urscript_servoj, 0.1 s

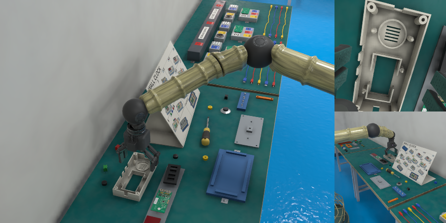R joints 99 8 67 69 -72 -74 -41, 867 110 69, -2 0 -100, -99 -13 2, 112. Torso joints 616. Base. Camera 227 1042 1105, 40 -71 -58, -87 -49 0
servoj([1.7264, 0.1326, 1.1642, 1.1965, -1.2640, -1.2865, -0.7145])
rq_move(0)
set_torso([0.616])
set_base([0.000, 0.000, 0.0000])

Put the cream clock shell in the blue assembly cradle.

servoj([1.7144, 0.1142, 1.1619, 1.1675, -1.2730, -1.2723, -0.7712])
set_base([0.000, 0.000, 0.0004])
